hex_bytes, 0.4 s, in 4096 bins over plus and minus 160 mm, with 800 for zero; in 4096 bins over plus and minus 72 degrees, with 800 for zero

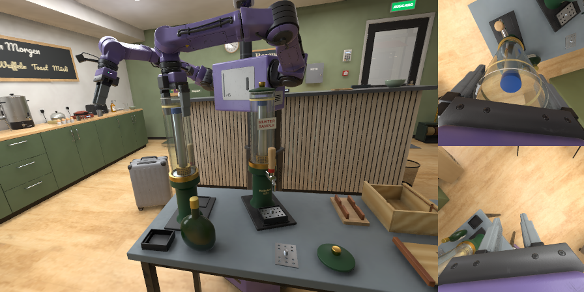R -463 27 775, -28 91 -32, -73 1 68, 36. L -147 74 669, 0 100 0, 72 0 -69, 94. Base. Camera 498, -2 29 96, 100 7 0

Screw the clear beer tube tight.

8008008008008008009CB7F57FC6417FF801789000800800800
